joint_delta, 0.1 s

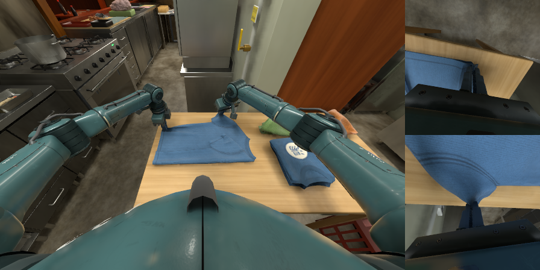R joints 69 14 -71 49 61 -61 11, 681 -99 848, 40 17 -90, -40 92 0, 3. L joints 67 25 -74 61 66 -82 -56, 593 194 822, 8 0 -100, 100 -1 8, 5. Torso joints 392. Base. Head 0 49. Camera 108 0 1317, 66 0 -75, 0 -100 0

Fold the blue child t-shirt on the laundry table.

R500533495584468471590498 L494523503545491509522501 B500500500 E500500
